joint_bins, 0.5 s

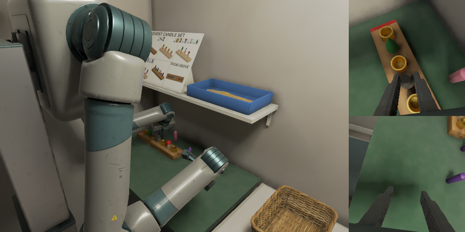R joints -20 8 11 125 40 -96 -92, 336 -213 97, 18 47 -87, 98 1 20, 59. L joints 12 2 -20 89 -25 -100 88, 543 253 56, 14 48 -87, 96 -28 0, 28. Torso joints 914. Base. Camera -149 -649 705, 61 68 -41, 74 -67 0

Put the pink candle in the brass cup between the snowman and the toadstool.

128 128 128 128 128 128 128 117 128 128 128 128 128 127 128 92 128 128 128 128
